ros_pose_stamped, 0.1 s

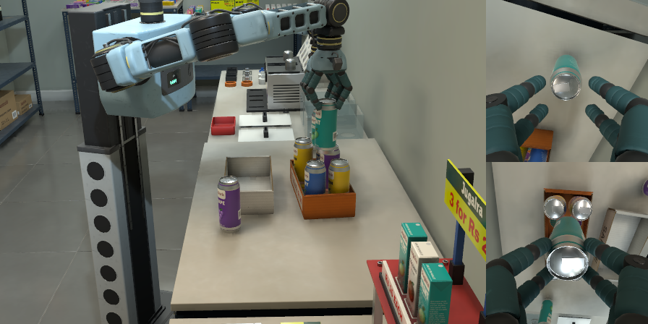R 534 -27 281, -1 -1 -100, -88 -47 2, 33, tips 19 -23 130, 19 26 131, -19 23 131, -19 -22 130. L 419 395 176, 0 0 -100, 83 55 0, 45, tips 18 31 131, 19 -31 131, -19 -30 131, -19 30 131. Base. Camera 849 -1466 699, -33 87 -36, 94 34 -3
right_pose: {position: {x: 0.5344, y: -0.0266, z: 0.2808}, orientation: {x: 0.857, y: -0.516, z: -0.004, w: 0.008}}
right_gripper: {position: 0.0328}
right_thumb: {thumb_x: 0.0195, thumb_y: -0.0234, thumb_z: 0.1302}
right_index: {index_x: 0.0186, index_y: 0.0256, index_z: 0.1308}
right_middle: {middle_x: -0.0186, middle_y: 0.0234, middle_z: 0.1305}
right_ring: {ring_x: -0.0186, ring_y: -0.0221, ring_z: 0.1302}
left_pose: {position: {x: 0.4194, y: 0.3949, z: 0.1765}, orientation: {x: 0.473, y: 0.881, z: -0.001, w: 0.001}}
left_gripper: {position: 0.0453}
left_thumb: {thumb_x: 0.0182, thumb_y: 0.0308, thumb_z: 0.1311}
left_index: {index_x: 0.0186, index_y: -0.0307, index_z: 0.1313}
left_middle: {middle_x: -0.0186, middle_y: -0.0301, middle_z: 0.1306}
left_ring: {ring_x: -0.0186, ring_y: 0.0302, ring_z: 0.1309}
base: {forward: 0.0000, left: 0.0000, turn_left: 0.000}

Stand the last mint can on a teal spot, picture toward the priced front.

right_pose: {position: {x: 0.5495, y: 0.0094, z: 0.2805}, orientation: {x: 0.836, y: -0.548, z: 0.001, w: 0.001}}
right_gripper: {position: 0.0181}
right_thumb: {thumb_x: 0.0189, thumb_y: -0.0090, thumb_z: 0.1255}
right_index: {index_x: 0.0186, index_y: 0.0008, index_z: 0.1218}
right_middle: {middle_x: -0.0186, middle_y: 0.0023, middle_z: 0.1226}
right_ring: {ring_x: -0.0186, ring_y: -0.0013, ring_z: 0.1222}
left_pose: {position: {x: 0.4189, y: 0.3954, z: 0.1762}, orientation: {x: 0.473, y: 0.881, z: -0.002, w: 0.002}}
left_gripper: {position: 0.0450}
left_index: {index_x: 0.0186, index_y: -0.0300, index_z: 0.1314}
left_middle: {middle_x: -0.0186, middle_y: -0.0297, middle_z: 0.1306}
left_ring: {ring_x: -0.0186, ring_y: 0.0299, ring_z: 0.1308}
